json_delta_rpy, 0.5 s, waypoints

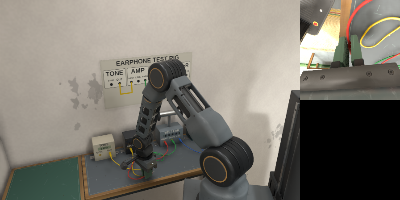R 355 -252 817, -5 -6 -100, 74 -67 0, 8. Base. Camera 170 579 1526, 18 -91 -38, -98 -18 -3

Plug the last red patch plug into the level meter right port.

{"arm": {"position": {"x": -58.3, "y": -71.5, "z": 60.0}, "rotation": {"roll": -0.1, "pitch": -0.2, "yaw": 18.0}, "grip": 0.00}, "base": {"forward": 0.1, "left": 0.0, "turn_left": 0.0}}
